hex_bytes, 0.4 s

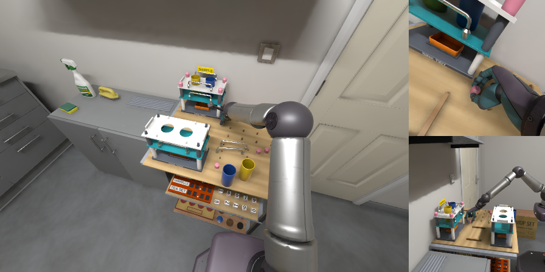R 103 653 689, -19 98 10, 29 -4 96, 13, tips 16 34 123, 24 62 125, 6 63 124, -10 40 62, -21 39 57. Base. Camera 1517, 0 75 66, 100 0 0

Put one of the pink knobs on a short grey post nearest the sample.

8CD8214488067F07DAFFF7F97E580980681080980780A8078028047DD7FA8077E7800800800
